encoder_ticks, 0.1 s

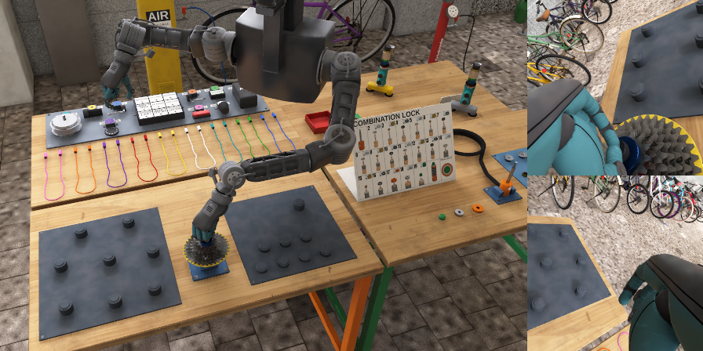R joints 73 86 -47 123 75 -90 49, 459 -399 383, -1 0 -100, 97 -26 -1, 38, tips 15 11 114, 15 83 114, 6 44 74, -10 40 66. L joints 73 17 -79 69 51 -58 37, 689 12 136, 1 0 -100, -94 33 -1, 0, tips 17 -39 106, 19 -51 108, 7 -44 74, -10 -40 66. Torso joints 383. Base. Camera 1618 552 1303, -71 -27 -65, -37 93 2
2877,3025,1518,3451,2901,1029,2607,38,15,11,114,15,83,114,6,44,74,-10,40,66,2874,2240,1153,2830,2625,1389,2471,0,17,-39,106,19,-51,108,7,-44,74,-10,-40,66,383,0,0,2048

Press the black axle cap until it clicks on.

2877,3025,1518,3451,2901,1029,2607,38,15,11,114,15,84,114,6,43,74,-10,40,65,2874,2240,1153,2830,2625,1389,2471,0,18,-42,105,19,-48,106,7,-44,71,-10,-40,63,383,0,0,2048
